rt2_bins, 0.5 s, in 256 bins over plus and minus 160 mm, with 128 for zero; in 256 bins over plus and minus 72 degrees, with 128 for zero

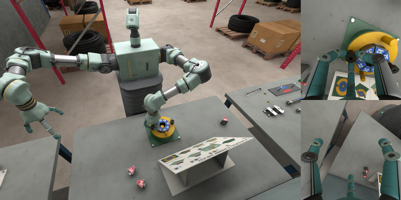R 385 -521 1153, 0 0 -100, 0 100 0, 142, tips 0 -82 147, 71 41 147, -71 41 147. L 414 -13 950, 0 1 -100, -77 64 1, 26, tips 0 21 147, 19 -9 146, -18 -9 146. Base. Camera 860 -167 1702, -65 20 -73, 30 95 0

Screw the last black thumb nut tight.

0 128 128 128 128 128 128 0 128 128 128 128 128 128 128 128 128 128 128 130 128 127 206 189 128 133 128 132 126 128 125 126 128 128 128 128
